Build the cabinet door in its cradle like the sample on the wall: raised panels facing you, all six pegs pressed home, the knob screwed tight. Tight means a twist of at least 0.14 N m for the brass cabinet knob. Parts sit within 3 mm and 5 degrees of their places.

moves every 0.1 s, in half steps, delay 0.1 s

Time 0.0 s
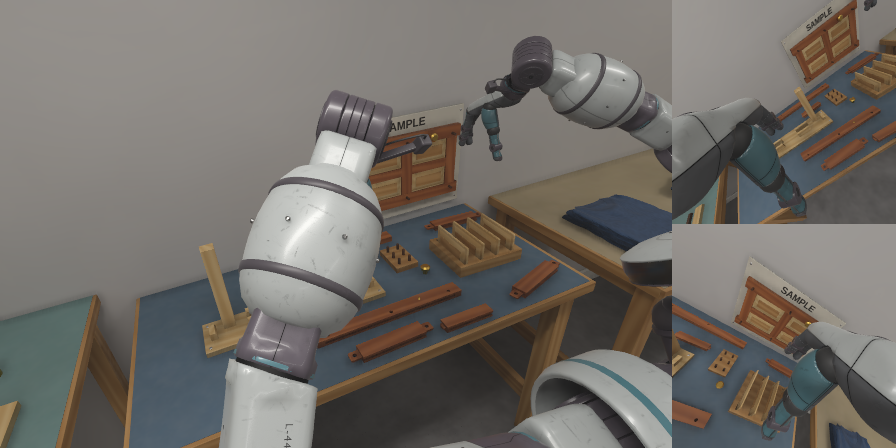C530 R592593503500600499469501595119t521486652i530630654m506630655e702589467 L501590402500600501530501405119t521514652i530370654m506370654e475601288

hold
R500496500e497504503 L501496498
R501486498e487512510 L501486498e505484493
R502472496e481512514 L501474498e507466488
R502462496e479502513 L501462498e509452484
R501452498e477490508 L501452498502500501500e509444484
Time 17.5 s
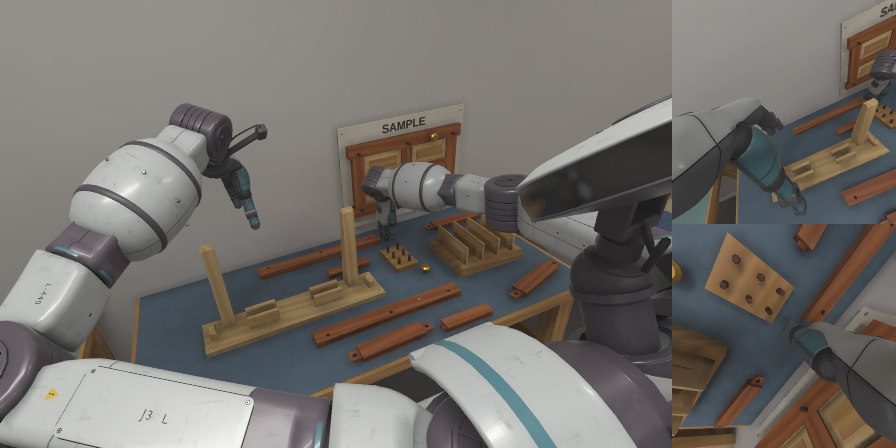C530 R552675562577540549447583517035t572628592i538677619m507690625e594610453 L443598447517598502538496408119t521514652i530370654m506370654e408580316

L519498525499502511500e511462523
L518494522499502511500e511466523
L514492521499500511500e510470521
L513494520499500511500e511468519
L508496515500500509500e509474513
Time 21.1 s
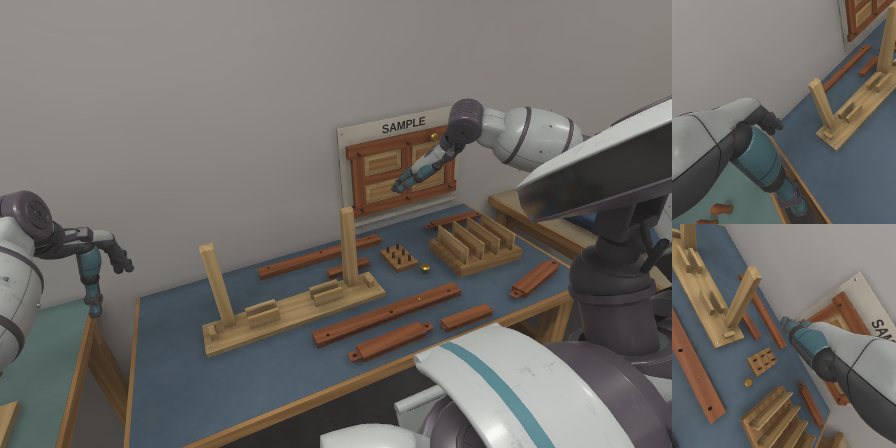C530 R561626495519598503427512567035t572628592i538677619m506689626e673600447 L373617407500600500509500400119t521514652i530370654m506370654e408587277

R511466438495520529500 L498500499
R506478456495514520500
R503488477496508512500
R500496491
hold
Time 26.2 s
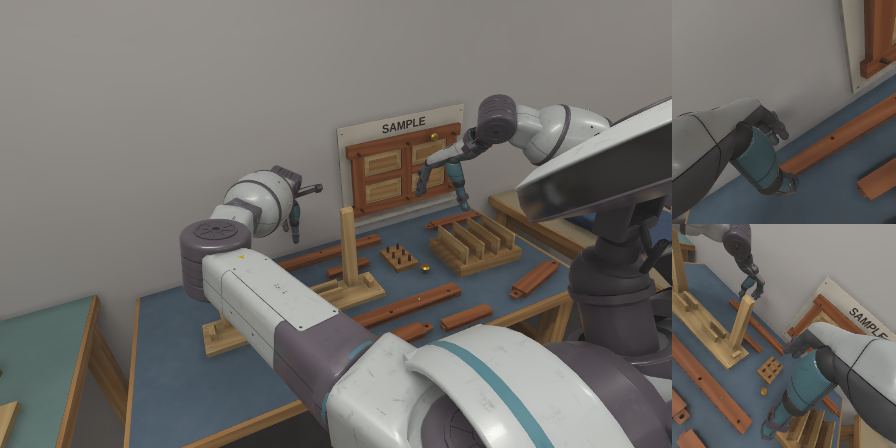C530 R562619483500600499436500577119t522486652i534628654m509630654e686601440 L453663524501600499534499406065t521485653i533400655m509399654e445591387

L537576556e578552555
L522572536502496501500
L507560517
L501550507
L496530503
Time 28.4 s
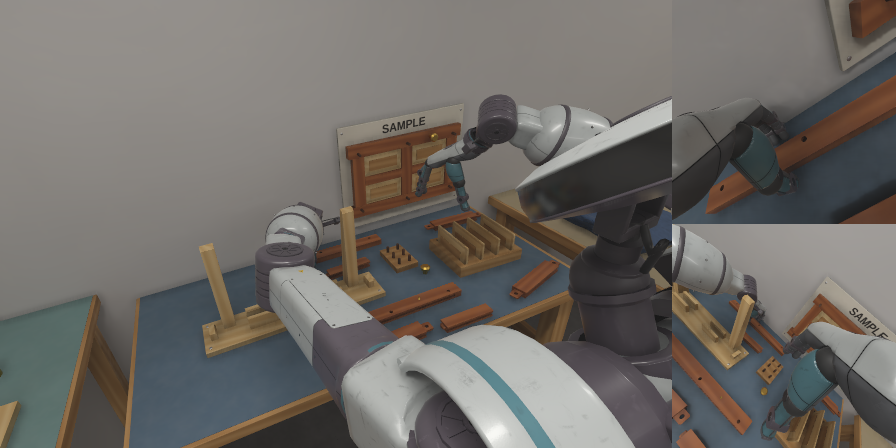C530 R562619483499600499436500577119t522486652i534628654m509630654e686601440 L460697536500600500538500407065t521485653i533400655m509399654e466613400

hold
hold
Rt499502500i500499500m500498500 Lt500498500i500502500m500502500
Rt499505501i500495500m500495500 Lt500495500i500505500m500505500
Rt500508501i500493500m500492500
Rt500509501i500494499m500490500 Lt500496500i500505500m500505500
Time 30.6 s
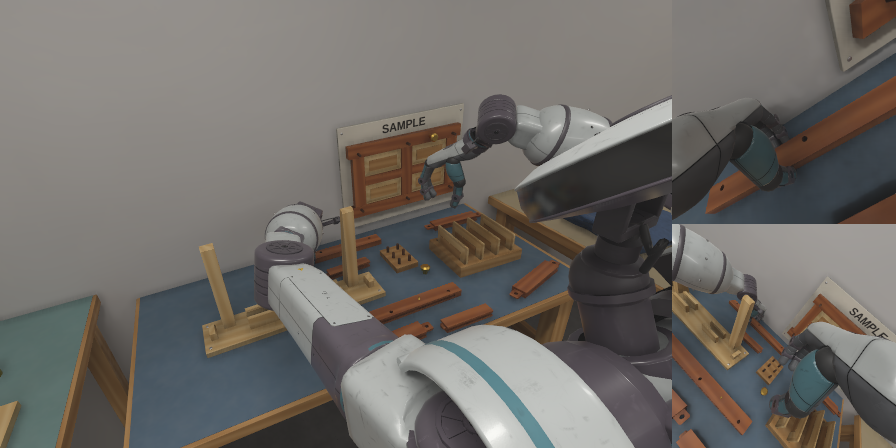C530 R562619483499600499436500577057t522519653i534597655m509597654e686601440 L460695536500600500538500407039t521473653i533414654m509413654e465611400

R501498498 L501424498
L500424496e479456494
L497424492e476452490
L496416480e464446482
L489404468499502497500e449442468
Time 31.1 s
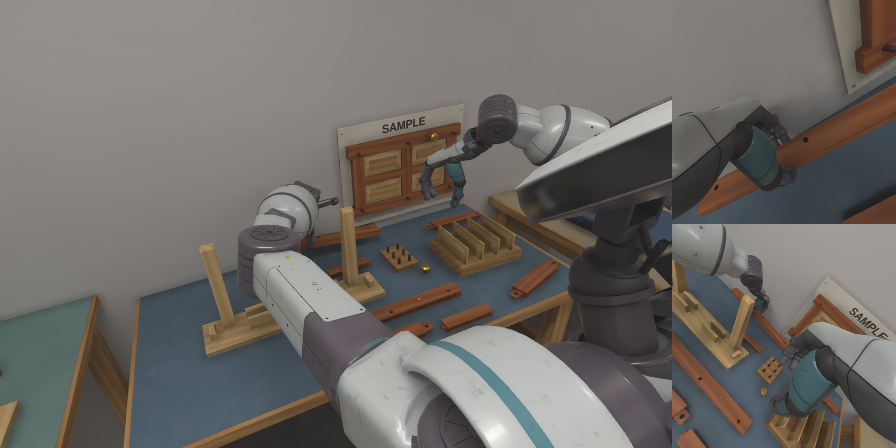C530 R563619483499600499436500577057t522519653i534597655m509597654e686601440 L460677536499600500538501407039t522473653i533414654m508414654e460600398

L485388454497502496500e443434458
L485378450497502496500e445432454
L485368450497502496500e450432453
L486374448496504496500e456438453
L486372448e461436453
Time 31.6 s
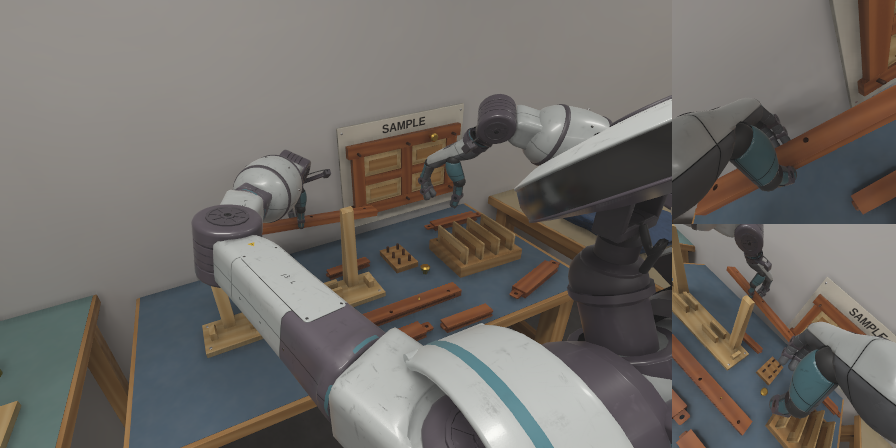C530 R562619483499600499436500577057t522519653i534597655m509597654e686601440 L457649525500600499536499407039t522473653i533414654m508414654e446584387

L486372448497504496500e465436453
L488372443498504495500e467438450
L496380436498508495500
L519406418500518491500
L540434402506528487500e432492408
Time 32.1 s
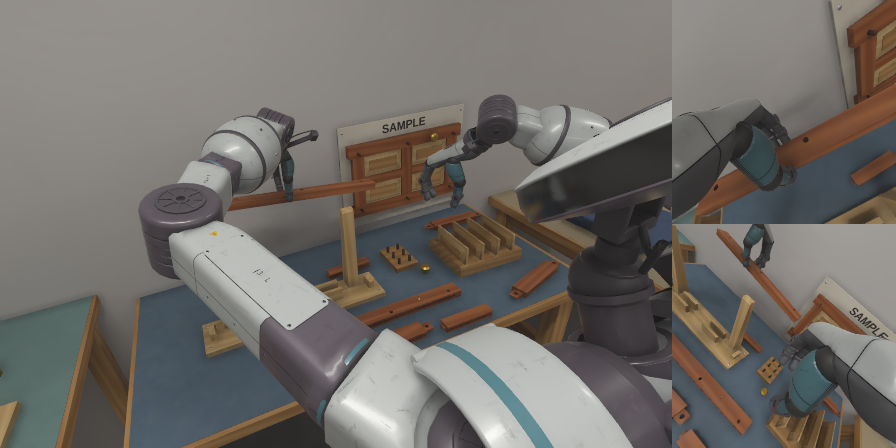C530 R563619483499600499436500577057t522519653i534597655m509597654e686601440 L454617511503600498532497405039t522473653i533414654m508414654e437568374

L556470389510534485500e425510395
L561492383513536484500e427526392
L554500375513532487500e430534385
L539498368516526490500e437532377
L519490364518518496500t502469491m500513496e442526361
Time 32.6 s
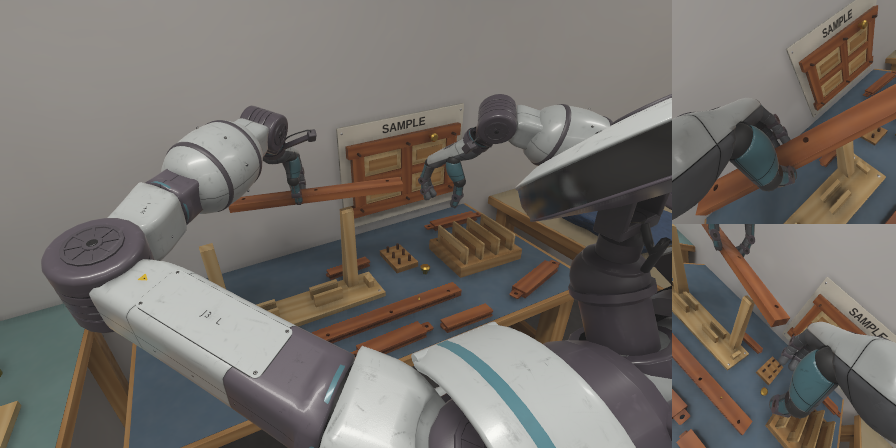C530 R562619483499600499436500577057t522519653i534597655m509597654e686600440 L468608483512599506506506400039t522473653i533414654m508414654e419570348

L505484369517510497500e455522368
L498486414510506498500
L499494466
hold
hold
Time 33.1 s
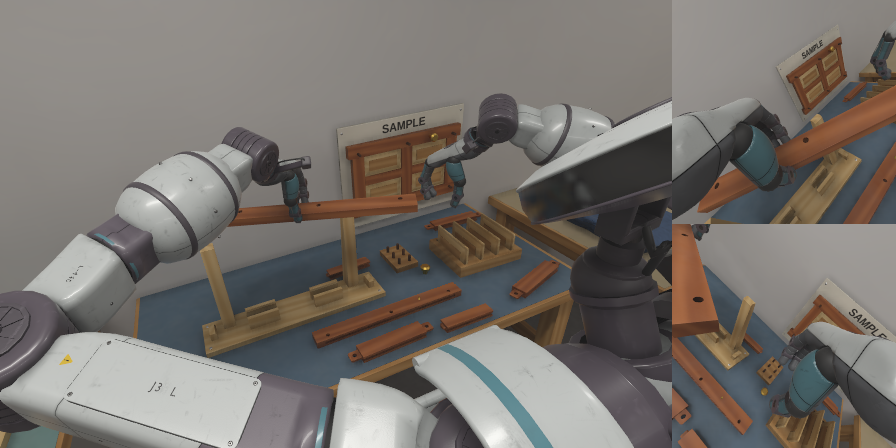C530 R562618482499600499436500577057t522519653i534597655m509597654e686601440 L470605458514598517497518402039t521473653i533414654m509413654e410575322

hold
hold
R498496495 L498494495
R498496495 L498496495
hold
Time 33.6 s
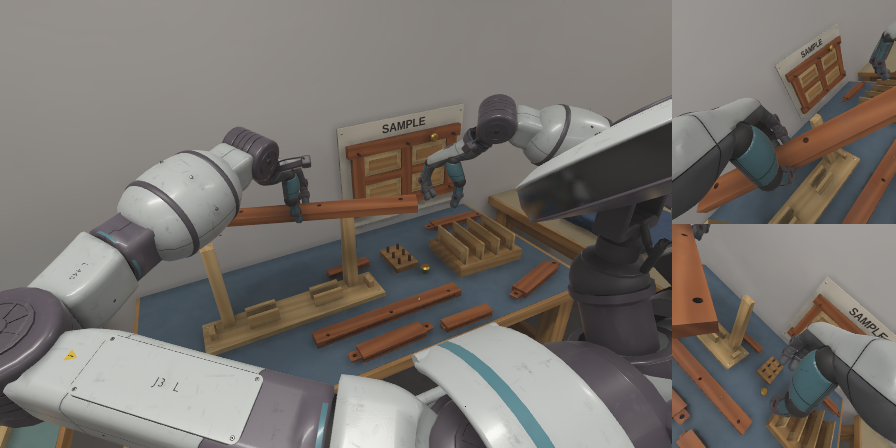C530 R562619482499600499436500577057t522519653i534597655m509597654e686601440 L470606458514598516497517401039t521473653i533414654m509413654e410575322

hold
R500500500 L500498500
hold
L498494481503500499500
L496488433511502501500
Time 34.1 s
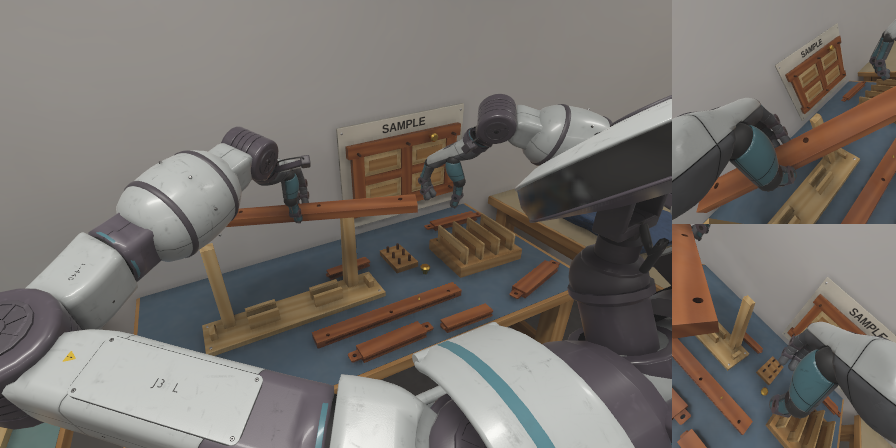C530 R562618482499600499436500577057t522519653i534597655m509597654e686600440 L470606458514598516497517401039t521473653i533414654m509413654e410575322

R491502496496502498500 L493482385517504502500
R466504483488508496500 L490480359521506504500e484530344
R437510473479516494500e426494541 L483492364521508504500
R410522466469522491500e395492553 L468528399519510507500
R391526463463526488500e374492555 L457556438518512509500
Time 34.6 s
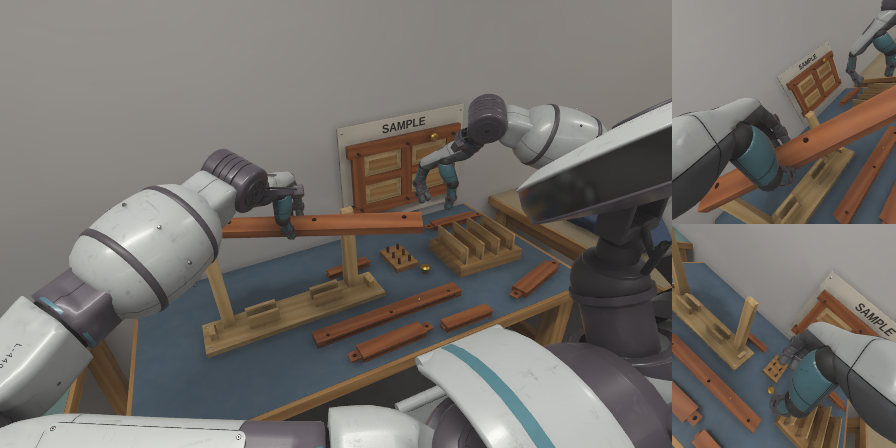C530 R556620479501600491441508580057t522519653i534597655m509597654e678601444 L468602432511595530492531405039t521473653i533414654m509413654e406581292

R379534460458530486500e355500553 L462572470513510506500
R376532458455532487500e353504543 L476564486510506503500
R376532453455532487500e354506532 L490558493506502501500
R379532451457530487500 L499554497504500500500
R379530451457530487500 L501552498505500498500
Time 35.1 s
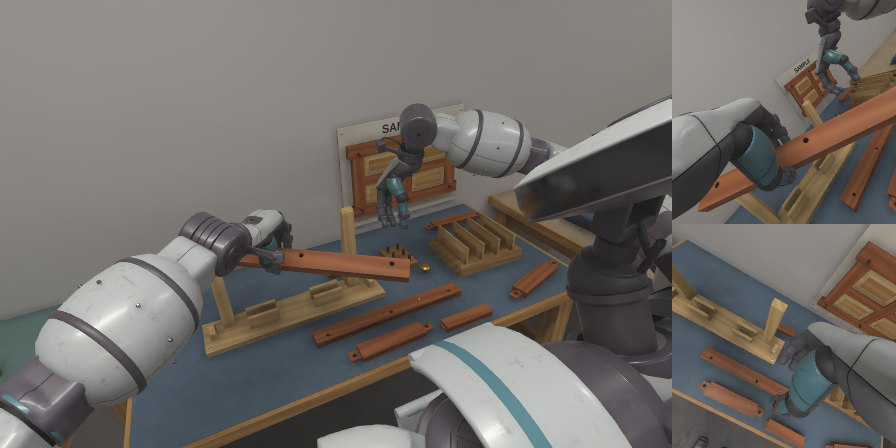C530 R527627467505589454466545583057t522519653i534597655m509597654e642600456 L461618424508591540484541410039t521473653i533414654m509413654e408590273

R379534451456532489500e375502504 L500556500505498498500
R378536450456532489500e385494498 L499558502505498498500
R383532452459530488500e384508491 L500556500505498498500
R394534453461528489500e394528485 L501556498505498498500
R411530453468524493500 L503554499505496498500
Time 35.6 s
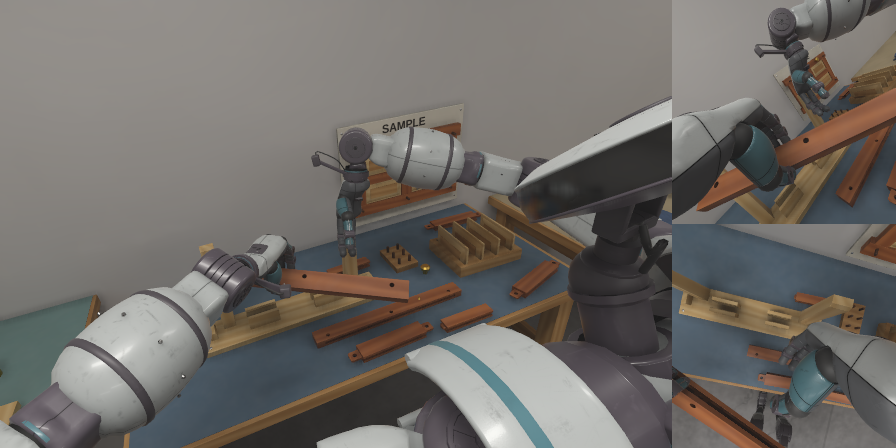C530 R495634453497564423494577564057t522519653i534597655m509597654e609603456 L461632424508589544486545412039t521473653i533414654m509413654e409593271

R437532451479518494500 L502552501505498498500t504469491
R462530450488510496500 L504552500505498498500
R482524455t500499500 L503546499504498500500
R493518465499502502500 L503536499503498499500
R498508481 L500518500
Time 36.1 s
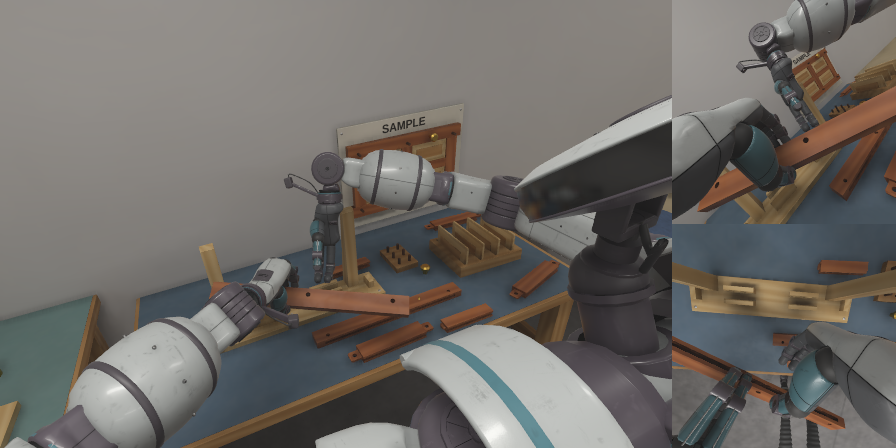C530 R480641440489549414507587549057t522519653i534597655m509597654e595610453 L461646424508587548488549414039t521473653i533414654m509413654e409596271

R501504494
hold
hold
hold
hold
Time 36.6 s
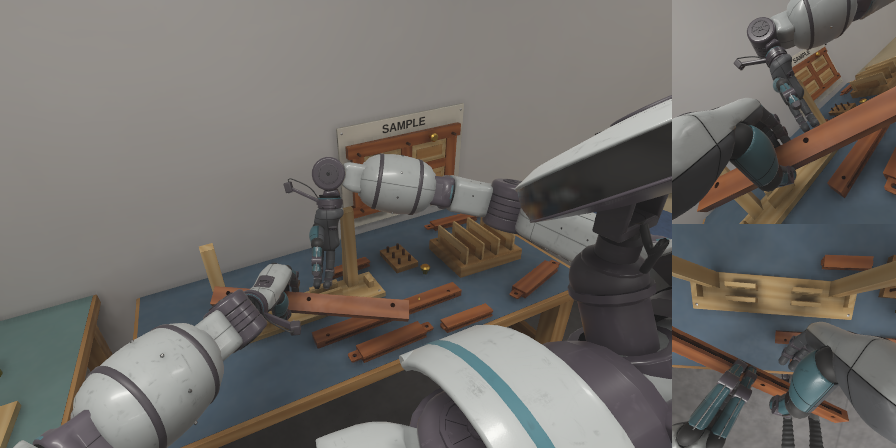C530 R479643437488549414506587549058t522519653i534597655m509597654e596612453 L461649424508587549488549414039t521473653i533414654m509413654e409596271

hold
hold
hold
R501500503 L502500501
R501502503 L501500503
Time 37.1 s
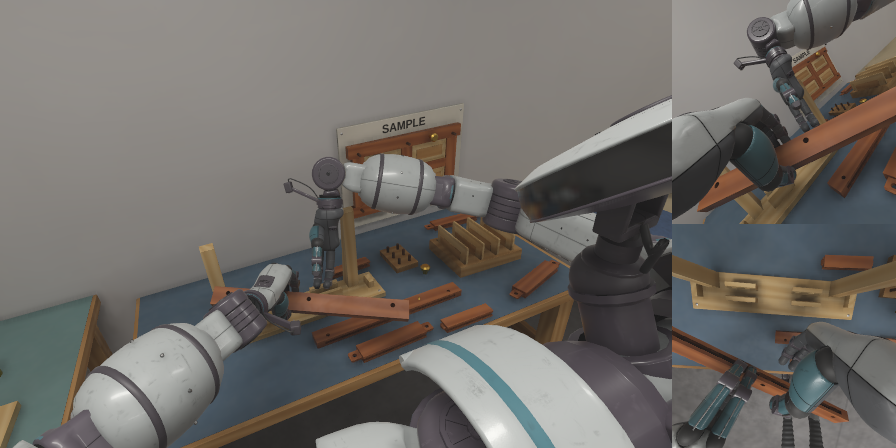C530 R479643437488549414506587549058t522519653i534597655m509597654e596612453 L461649424508587549488549414039t521473653i533414654m509413654e409596271

L501500503
hold
Lt505469491
Rt500501500
R499510493500498504500t500504500i500496500m500496500
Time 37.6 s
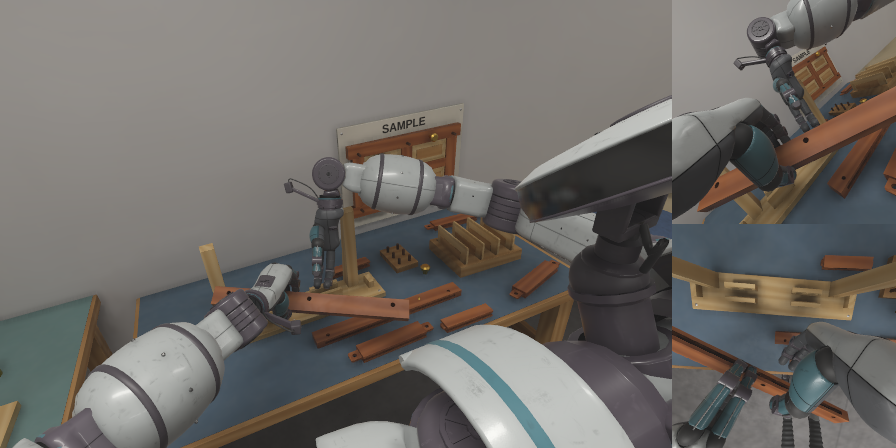C530 R479643438488549414506587549058t522519653i534597655m509597654e596612453 L461649425508587549488549414039t521473653i533414654m509413654e408596272

R496528480498496513500t500505500i500495500m500495500
R496538471497494514500t500505500i500495500m500495500
R496532467t500504500i500495500m500495500
R496522467500498504500t500504500i500495500m500495500e507514499
R496518469t500504500i500494500m500495500
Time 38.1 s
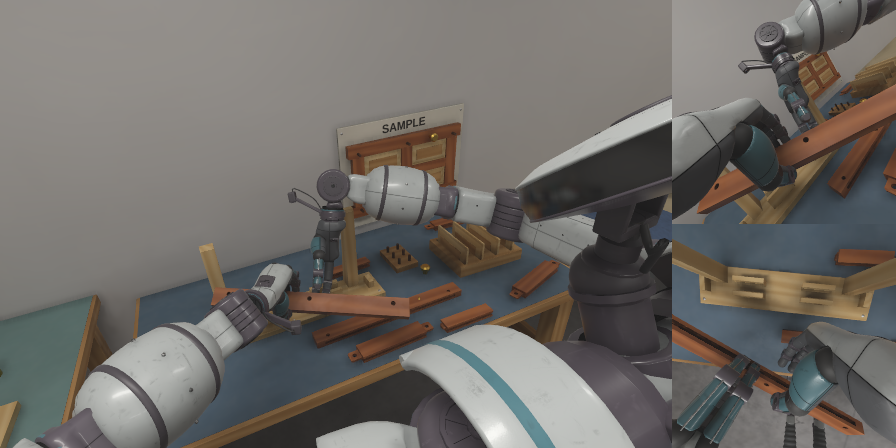C530 R479649433488547413498588548046t522524653i534591655m509591654e598618452 L461649425508587549488549414039t522473653i533414654m509413654e408596272

R497512479t500504500i500494500m500495500
Rt500504500i500494500m500495500
Rt500504500i500494500m500495500
R500500500t499505500i500494500m500495500
Rt499505500i500494500m500495500
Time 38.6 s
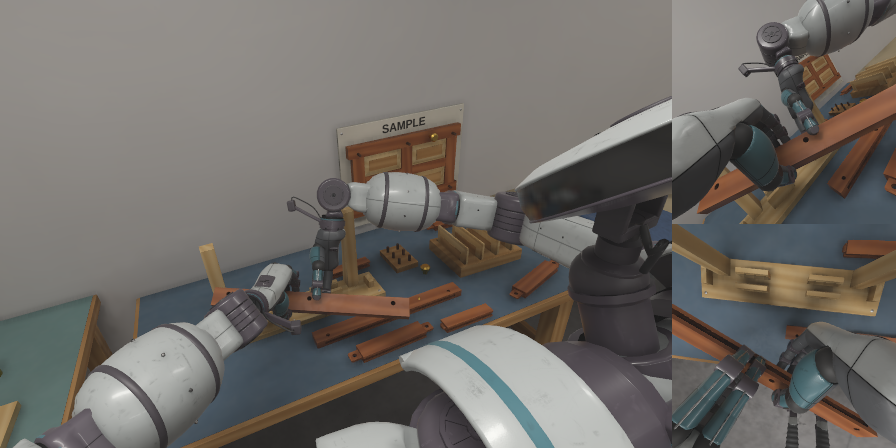C530 R478652428488547413497588548032t522530653i534581655m509583654e599620452 L461649425508587549488549414039t522473653i533414654m509413654e408596272

Rt500505500i500494500m500495500
Rt500505500i500494500m500495500
Rt500505500i500500499m500495500
Rt500500499m500495500
Rt500503499i499496499m500499500
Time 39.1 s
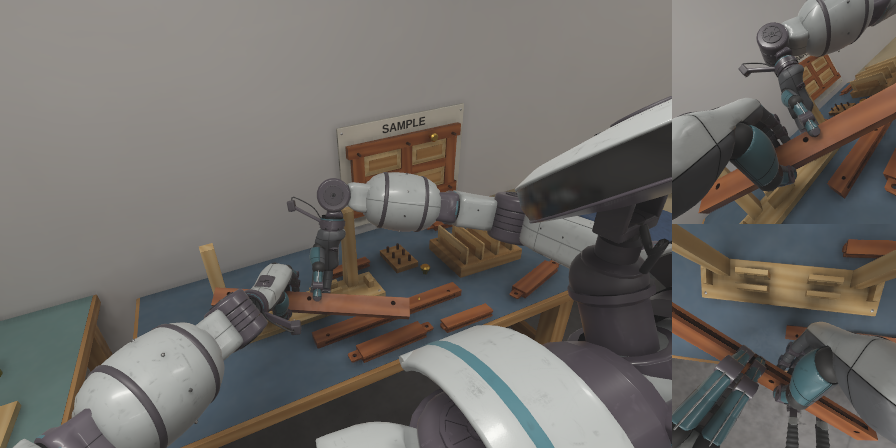C530 R478652428487547413497588548019t521536654i534575655m509575655e599620452 L461649425508587549488549414039t522473653i533414654m509413654e408596272

Rt501511498i499491499m500496498
Rt502520495i498489497m500493496
Rt502525493i498487496m499490495 Lt503471492m499513497
L500500500502500501500t501486497i500507498m499506498
Ri498486496 Lt500501500i500500501m500501500
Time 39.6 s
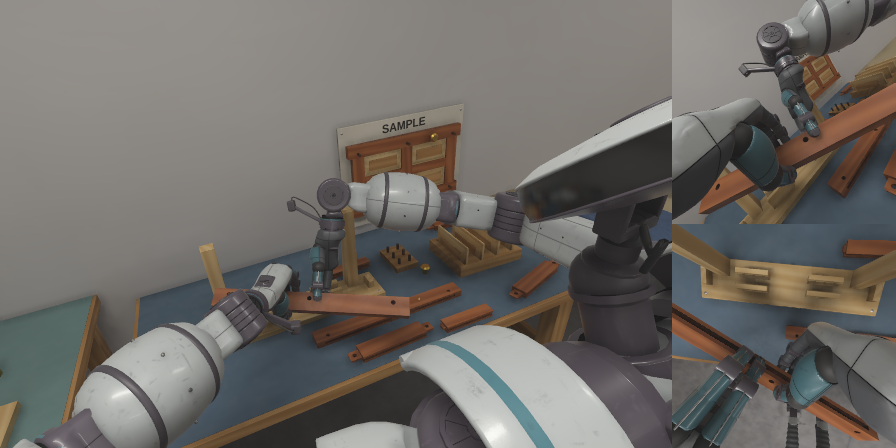C530 R478652428487547413497588548016t521537653i534574655m509574654e599620452 L461649425508587549488549414039t522473653i533414654m509413654e408596272

Li500499500m500499500
hold
Lt500499500i500499500m500498500
Lt500500499i500498500m500498500
Lt500504500i500495500m500495500
Lt499507500i500492500m500492500
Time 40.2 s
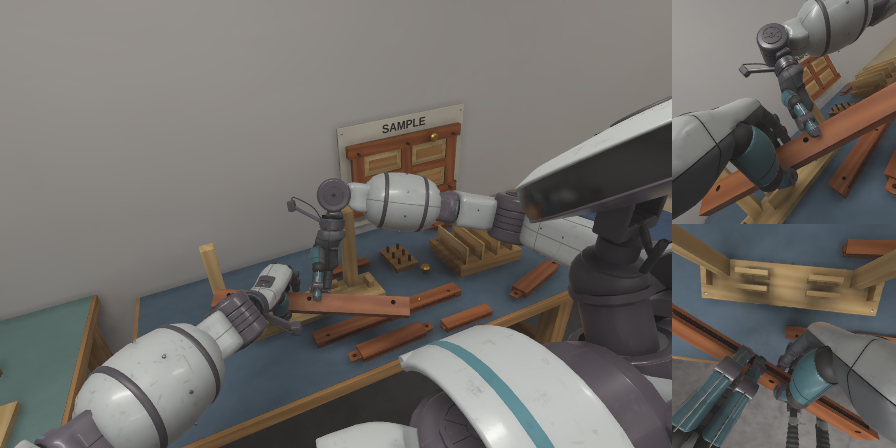C530 R478652428487547413498588548016t521537654i534574656m508574654e599620452 L461649425508587549488550414044t522476653i534411655m509411654e408597272

Lt499509500i500492500m500492500
Lt499505500
Lt500501500i500497500m500497500
hold
L500484491t500498500
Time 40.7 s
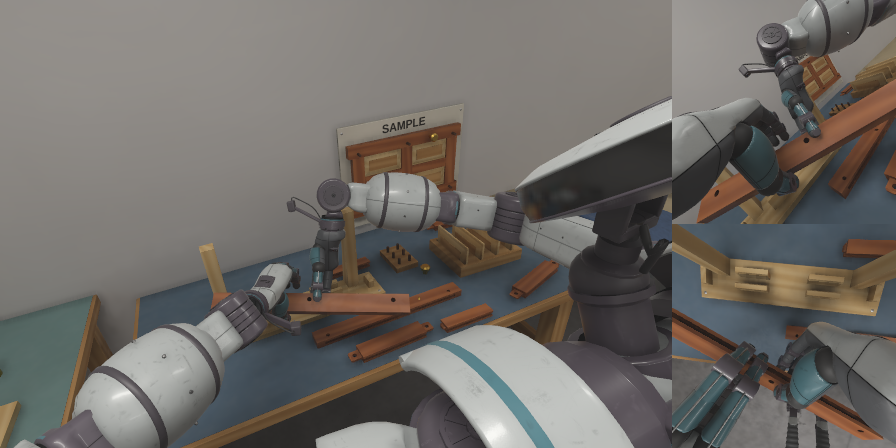C530 R478652428488547413497588548016t521537654i534574656m508574654e599620452 L461649425508587549488550414062t521485653i534402655m509402654e408597272

L498460477498500499500
L481442466496500500500
L455440464491498500500
R496500507508498502500 L421448470487494500500
R488506523520494501500 L393460478482492500500
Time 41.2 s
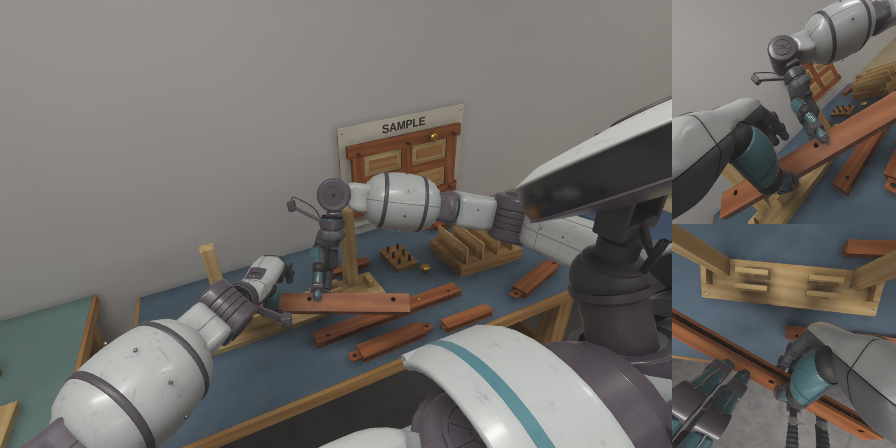C530 R478652428488547413497588548016t521537654i534574656m508574654e599620452 L457639419507588547489547413061t521483653i534401655m509401654e411595263

R481514538535488502500 L375468482478492500500
R474520547546482503500i497485494m500491496 L369470484476492499500
R470520555554480505500 L369468484478490500500
R471522557558478505500 L370468482477490502500
R470524559560478505500e479456501 L370468482477490502500
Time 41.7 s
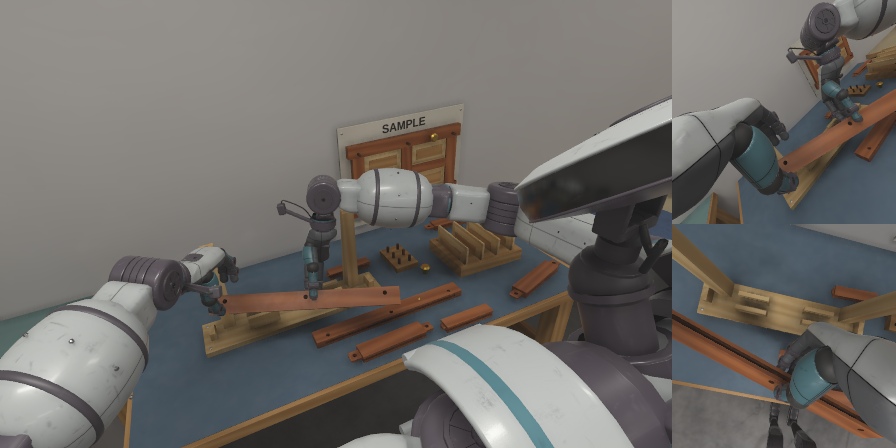C530 R473657439496572430488569572016t521537654i534574655m509574654e594612452 L426630414504595531496531405061t521483653i534401655m509401654e412594259

R470526559561478504500e482460500 L369468484477490502500
R470526559561480504500e485468499 L371470485477490502500
R472526555558480505500e487478498 L373470486477490502500
R475524550553480506500e492484498 L384474486479490503500
R479526546545484505500 L398476489482492504500
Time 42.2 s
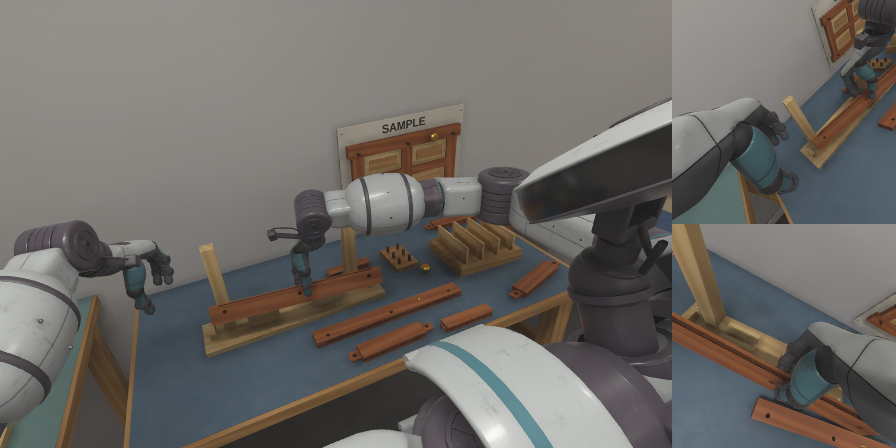C530 R466665456502597475470524592016t520537654i534574655m509574654e589603452 L392623408502599511503511401061t521483653i534401655m509401654e410592267

R485528535531490504500e498500499 L421480492487492504500e493482537
R488530528517494502500e490510497 L445488495489494504500
R492522516t504524493 L466490496
hold
hold
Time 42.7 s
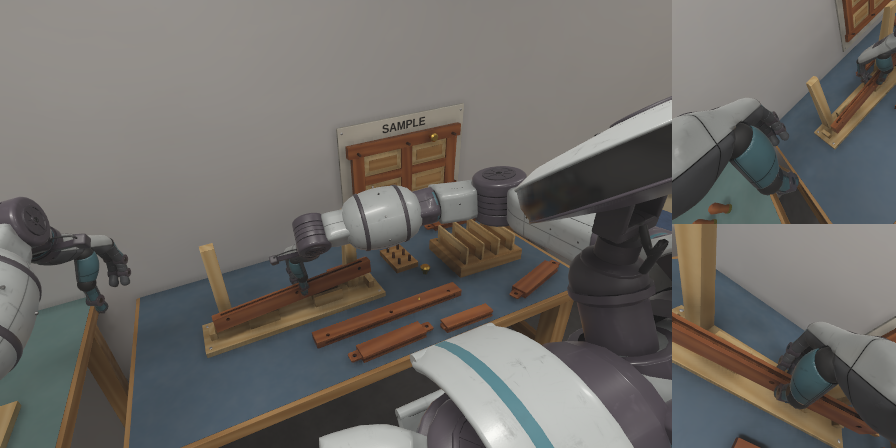C530 R462672465501600498462502592016t520537654i534573655m509574654e586604451 L373618405501600501508501400061t521483653i534401655m509401654e408589275

hold
R502498501
hold
L500502500498500499500
hold
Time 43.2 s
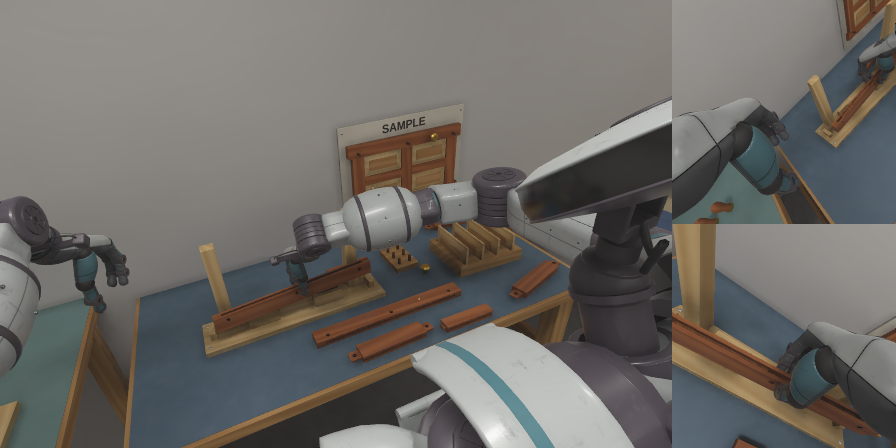C530 R462672465501600498462502592016t521537654i534573655m509574654e586604451 L373618405500600500509500400061t521483653i534401655m509401654e408589275

hold
hold
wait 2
R500496500t505524493
hold
hold
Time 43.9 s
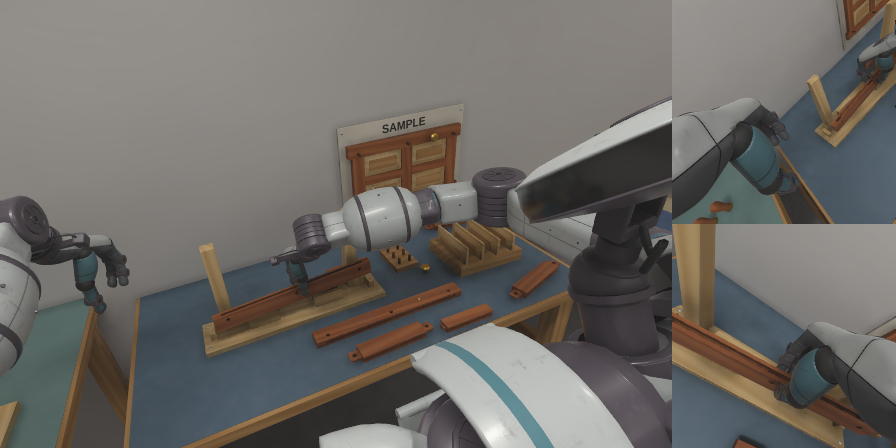C530 R462672465501600498462502592016t521537654i534573655m509574654e586604451 L373618405500600500508500400061t521483653i534401655m509401654e408588275

hold
R492504516498502504500
R487510531497504505500
R484512537496504507500
R487508531496502507500
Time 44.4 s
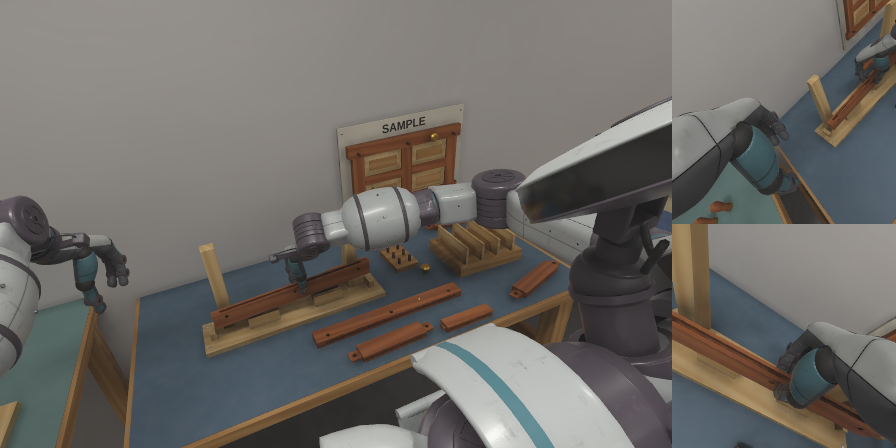C530 R461673468499600497463502593016t521537654i534574655m509574654e586606451 L373618405500600500509500400061t521483653i534401655m509401654e408588275

R493504519
hold
R500496500
hold
hold
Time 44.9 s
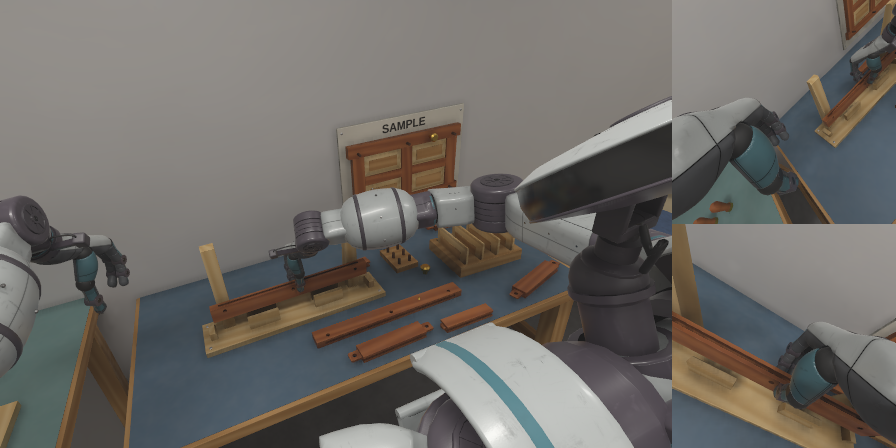C530 R459675473496600496464503593016t521537654i534573655m509574654e586608451 L373618405500600500509500400061t521483653i534401655m509401654e408588275

hold
hold
R500510500
R500520500501500503500e504506500
R500524500
R502518501m499492497
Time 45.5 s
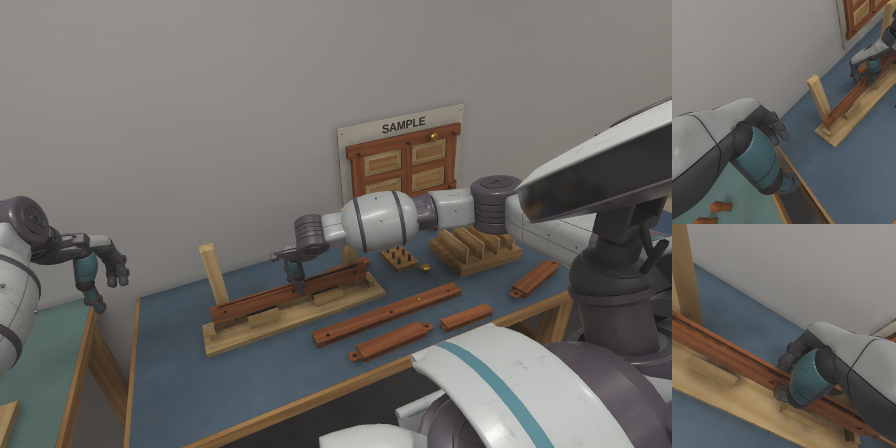C530 R458677473495600496463502593016t521537654i534573655m509574654e586609450 L373618405500600500509500400061t521483653i534401655m509401654e408588275

R500516500
R500514500
R500512500
R500516500
R500520500
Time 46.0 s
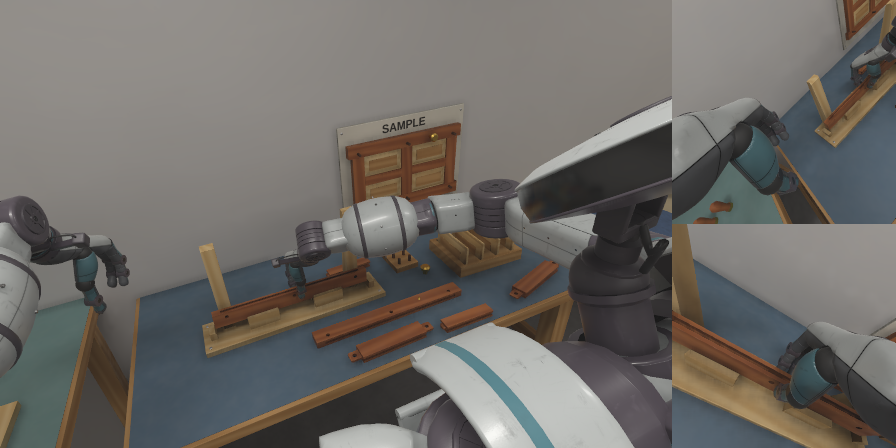C530 R458682473495600496464502593016t521537654i534573655m509574654e586611450 L373618405500600500508500400061t521483653i534401655m509401654e408588275

R500526500
R500528500
R500524500e501508498
R500514500
hold
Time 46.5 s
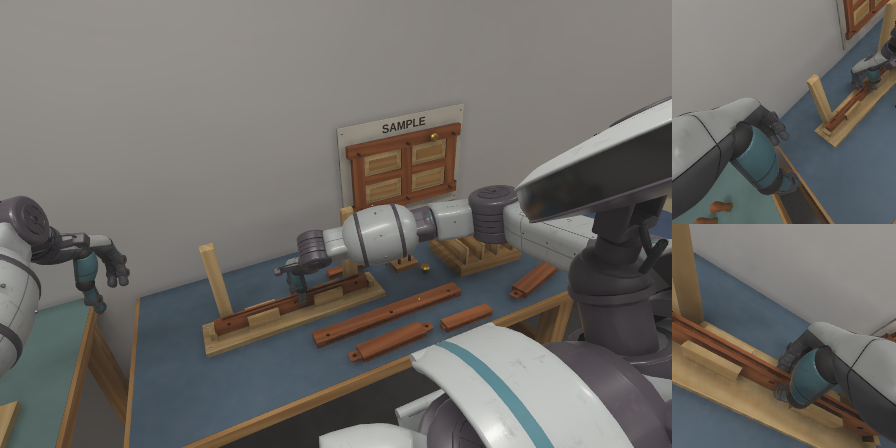C530 R458688473495600496464502593016t521537654i534573655m509574654e585615449 L373618405500600500508500400061t521483653i534401655m509401654e408588275

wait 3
Rt503512497i499492498m500496499
Rt499500500i500499500m500499500
Rt500499500i500501500m500501500
hold
Rt500500499i500501500m500501500
Ri500501500m500501500
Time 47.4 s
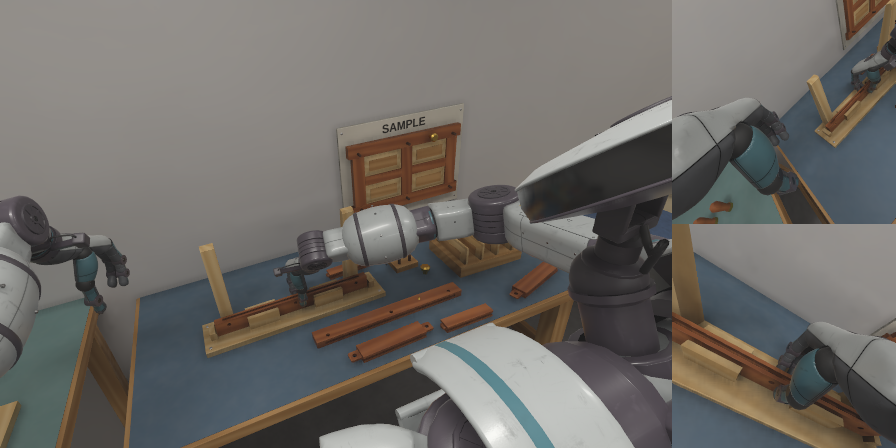C530 R458688473495600496464502593020t521535654i534575655m509576655e585614449 L373618405500600500508500400061t521483653i534401655m509401654e408588275

Rt500496500i499505500m500505500
Rt501493500i499510499m500508500
Rt501491500i500512499m500511500
Rt501491500i501511500m500511500
Rt500491500i501510500m500511500
Rt500491500i500510500m500511500
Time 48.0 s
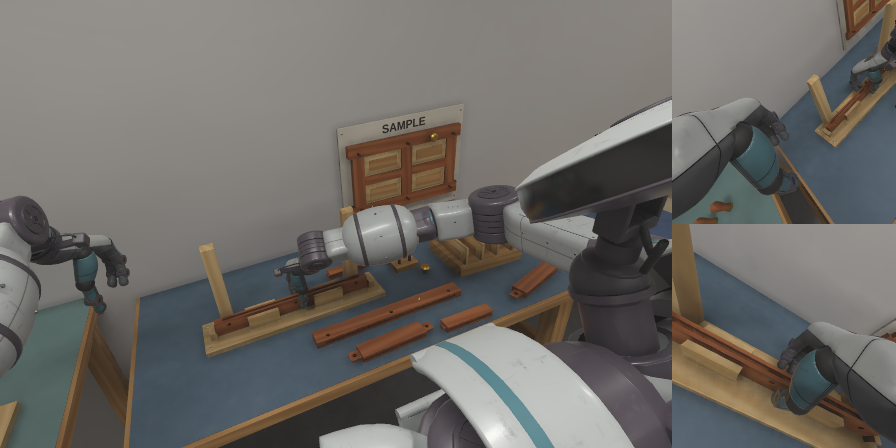C530 R458688473495600496464502593042t521526653i533588655m509588655e585615449 L373618405500600500509500400061t521483653i534401655m509401654e408588275

Rt500491500i500510500m500509500
Rt500495500i500506500m500506500
hold
hold
hold
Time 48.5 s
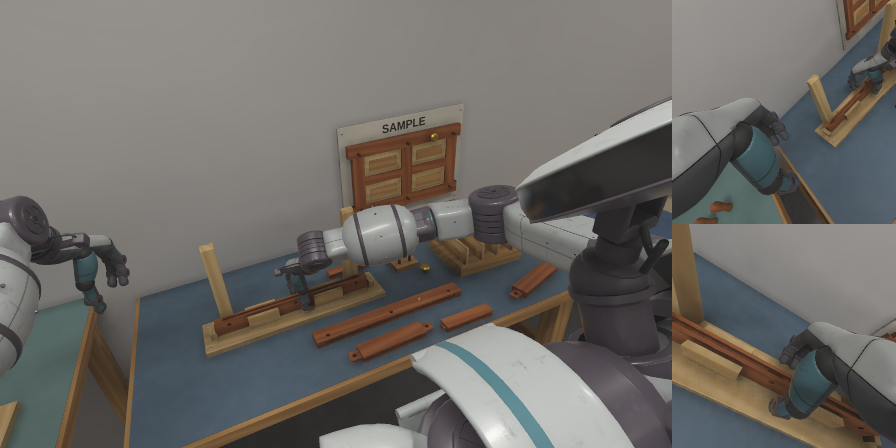C530 R458688473495600496464502593065t521515653i534600655m509601655e585615449 L373618405500600500509500400061t521483653i534401655m509401654e408588275

hold
R500486500
R502460501
R517444493
R545446478e546466519
R576464460501498498500e569472523
R598478446e587480523
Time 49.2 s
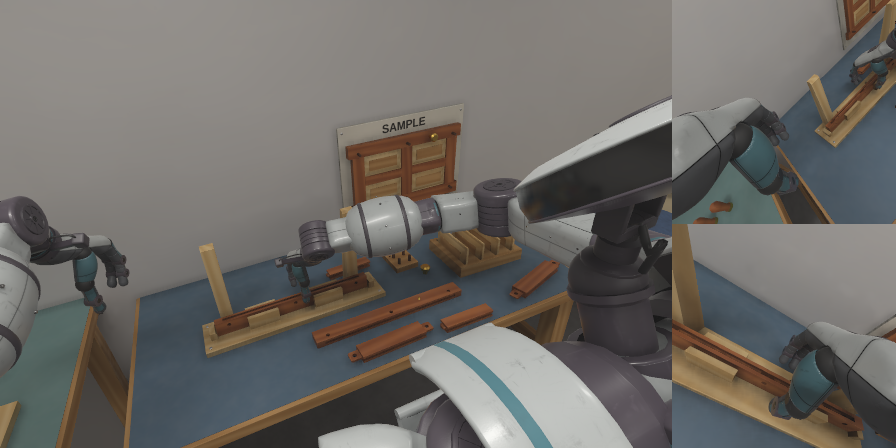C530 R462679471495600496464501593065t521515653i534600655m509601655e590610452 L373619405501600500509500400061t521483653i534401655m509401654e408588275

R609490438499498497500e597490520
R615494437500498496500e597492515
R615498437e593492511
R615502435500500496500e590492507
R615504437500498496500e590496503
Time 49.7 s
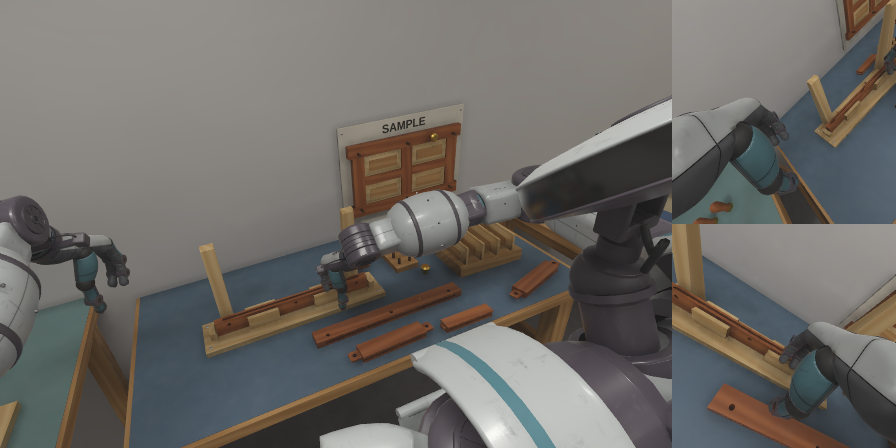C530 R490675456496600498462500593065t521515653i534600655m509601655e614607456 L373618405500600500508500400061t521483653i534401655m509401654e408588275

R616504438498498495500e590498498
R613508440498498495500e583498495
R602512444498498495500e575500493
R583524454
R559540467
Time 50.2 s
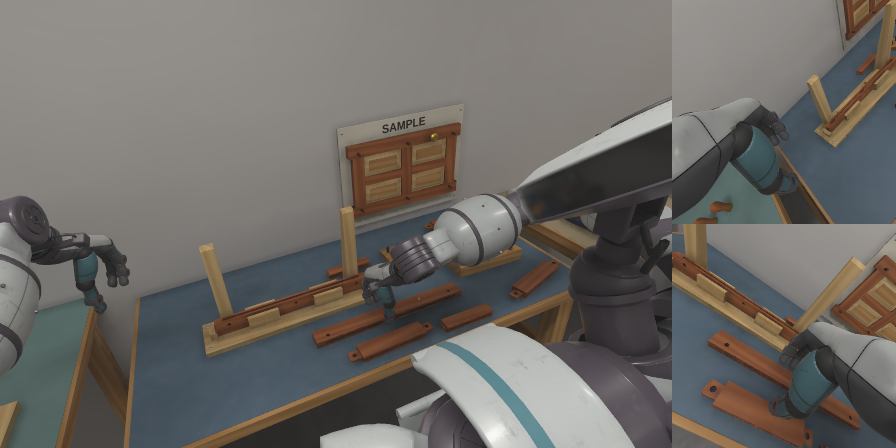C530 R519677440499600499461500592065t521515653i534600655m509601655e637606456 L373618405500600500508500400061t521483653i534401655m509401654e408589275

R537550480
R516546490499500497500e504520496
R504532497
hold
R500504500
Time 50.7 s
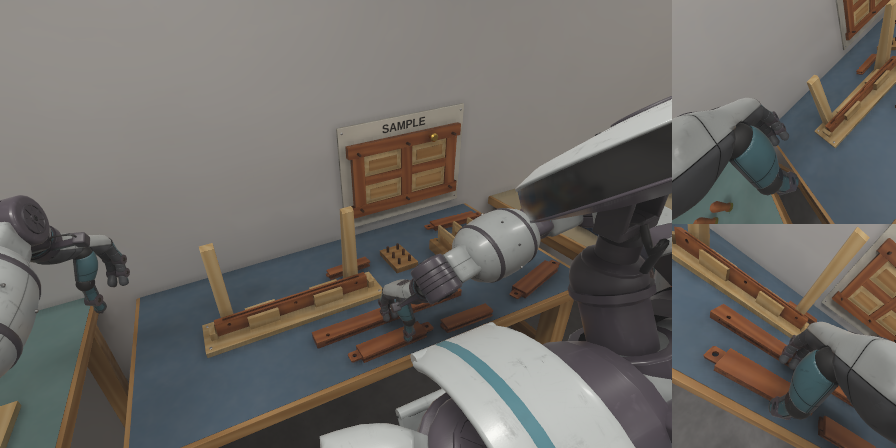C530 R528686435500600499460501592065t521515653i534600655m509601655e643611455 L373618405500600500509500400061t521483653i534401655m509401654e408588275

hold
hold
hold
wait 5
R499502502
hold
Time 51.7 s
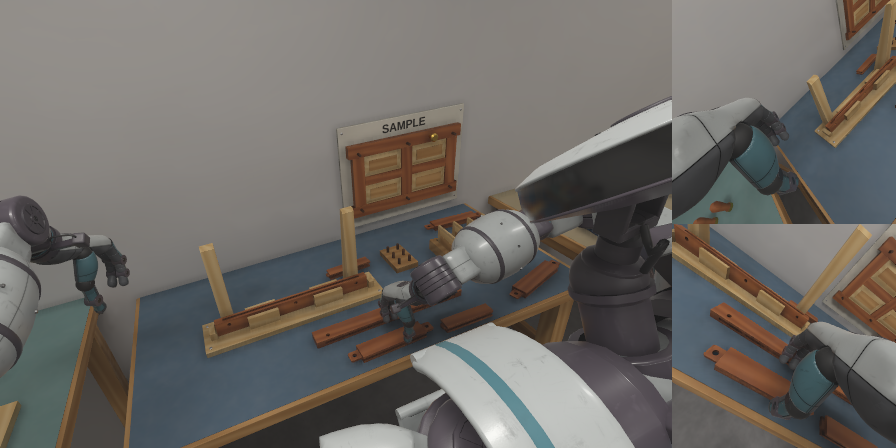C530 R528687435500600498461502592065t521515653i534600655m509601655e643612455 L373618405500600500508500400061t521483653i534401655m509401654e408588275

hold
hold
R501516498
R501532498
R500540500
R500534500502500501500
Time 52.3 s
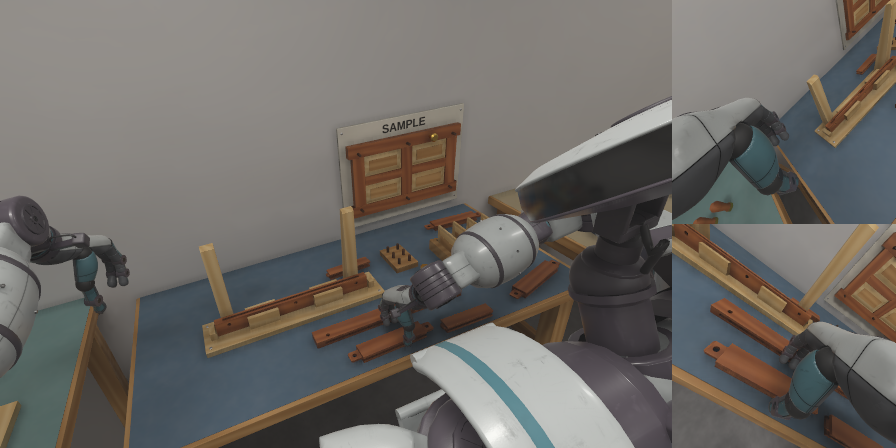C530 R528691435500600498461502592065t521515653i534600655m509601655e643614454 L373618405500600500509500400061t521483653i534401655m509401654e408588275

R500530500e492510498
R500526500e496508500
R500514500
hold
hold
